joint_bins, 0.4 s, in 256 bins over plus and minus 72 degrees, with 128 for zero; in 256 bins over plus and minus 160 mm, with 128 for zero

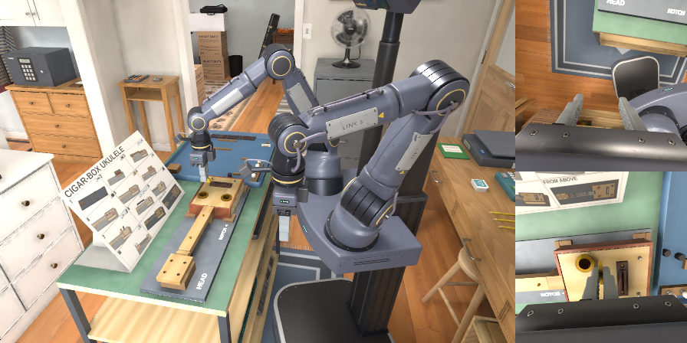R joints -35 40 -38 91 5 57 22, 489 -148 975, 0 0 -100, -35 -94 0, 6. L joints 34 -11 26 109 -16 79 -23, 299 326 1117, 0 0 -100, -30 -96 0, 58. Torso joints 522. Base. Camera 436 897 1606, -11 -85 -51, -99 14 -2

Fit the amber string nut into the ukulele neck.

118 146 132 106 136 138 145 0 128 128 128 128 128 128 128 135 128 128 128 128
